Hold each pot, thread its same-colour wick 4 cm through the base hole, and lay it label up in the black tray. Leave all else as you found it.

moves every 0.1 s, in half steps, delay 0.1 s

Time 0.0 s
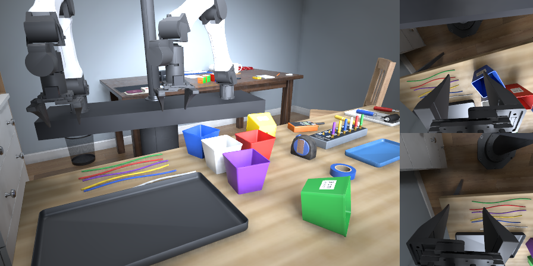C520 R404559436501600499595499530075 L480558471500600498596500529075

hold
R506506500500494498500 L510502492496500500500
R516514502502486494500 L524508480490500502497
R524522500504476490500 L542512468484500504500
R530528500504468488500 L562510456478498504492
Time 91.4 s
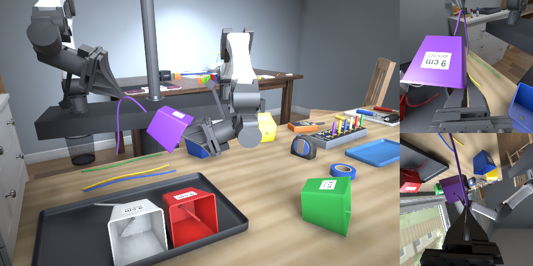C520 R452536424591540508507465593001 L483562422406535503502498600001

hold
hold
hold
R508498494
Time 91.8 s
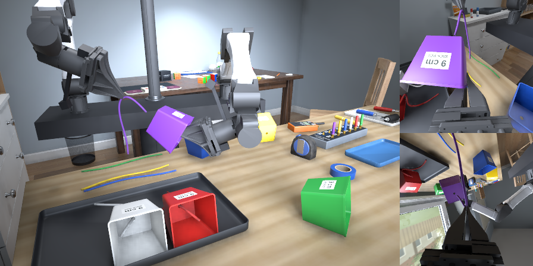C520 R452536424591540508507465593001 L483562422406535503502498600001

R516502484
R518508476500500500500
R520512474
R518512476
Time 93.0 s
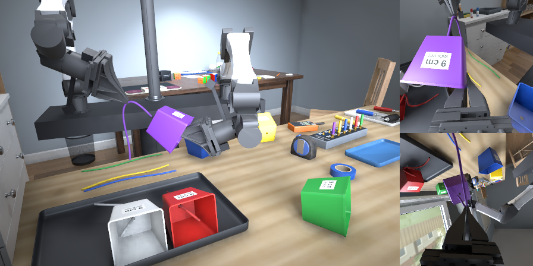C520 R457538419591540508508465593001 L483562422406535503502498600001

hold
hold
hold
hold
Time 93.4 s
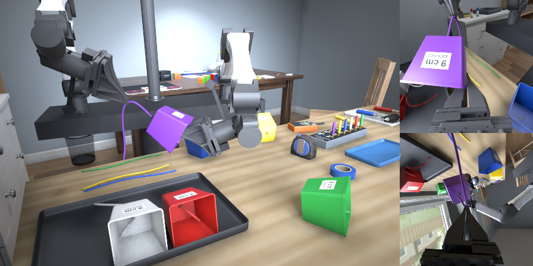C520 R457538419591540508508465593001 L483562422406535503502498600001

hold
hold
hold
hold
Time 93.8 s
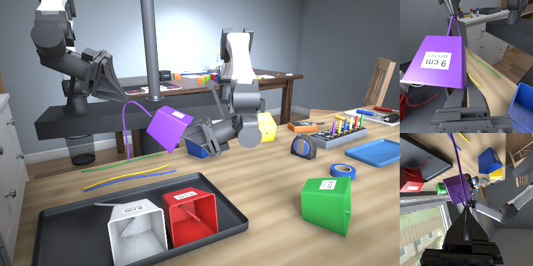C520 R457538419591540508508465593001 L483562422406535503502498600001

hold
hold
hold
hold
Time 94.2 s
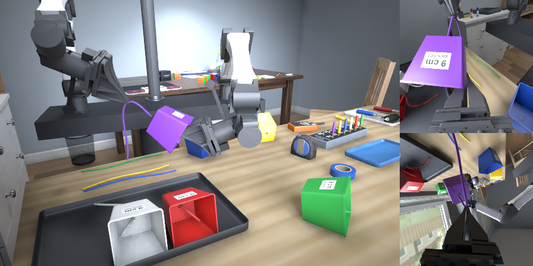C520 R457538419591540508508465593001 L483562422406535503502498600001

hold
hold
hold
hold
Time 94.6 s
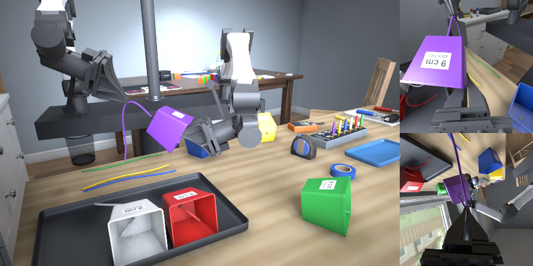C520 R457538419591540508508465593001 L483562422406535503502498600001

hold
hold
hold
hold
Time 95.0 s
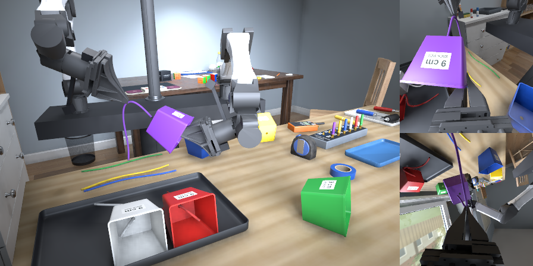C520 R457538419591540508508465593001 L483562422406535503502498600001

hold
hold
hold
hold
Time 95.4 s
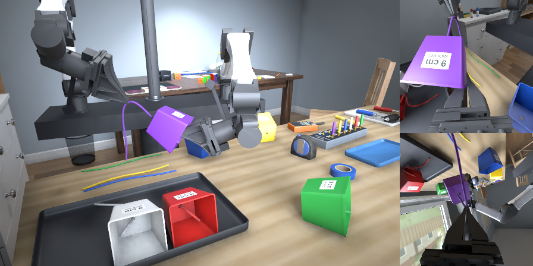C520 R457538419591540508508465593001 L483562422406535503502498600001

hold
hold
hold
hold
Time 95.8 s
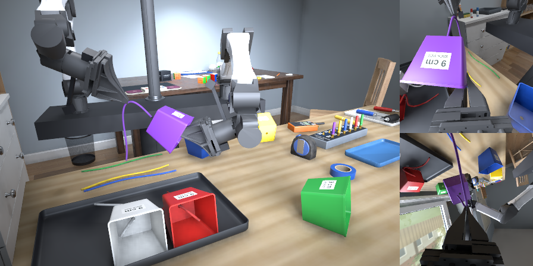C520 R457538419591540508508465593001 L483562422406535503502498600001

hold
R506508500504498498500
R510510504506496496500
R510508508506494496500
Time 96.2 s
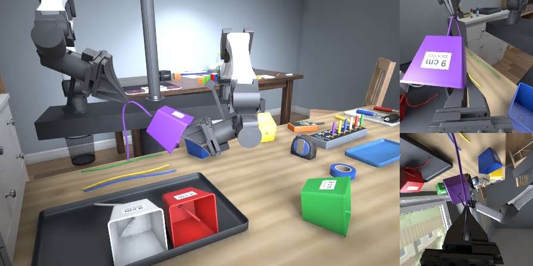C520 R457538419591540508507465593001 L483562422406535503502498600001

R508506506506496496500
R510506502502496496500
R512506500
R512504500498496498500
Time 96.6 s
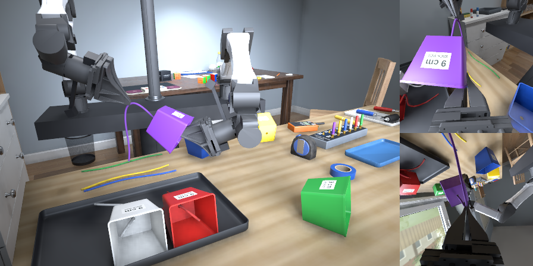C520 R458539420592538511504462592001 L483562422406535503502498600001

R510506500
R512506500498496498500
R512506498
R514506498496496496500
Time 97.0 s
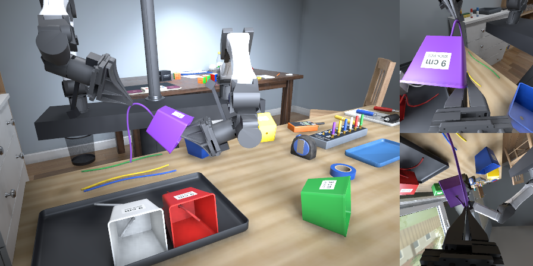C520 R459540421592538512503463593001 L483562422406535503502498600001

R514508496496496496500
R516510496496496496500
R516514498498496498500
R514514500498496498500
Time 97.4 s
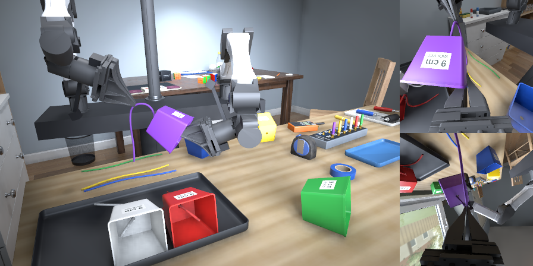C520 R461540420592536513500466594001 L483562422406535503502498600001

R512514500
hold
hold
hold
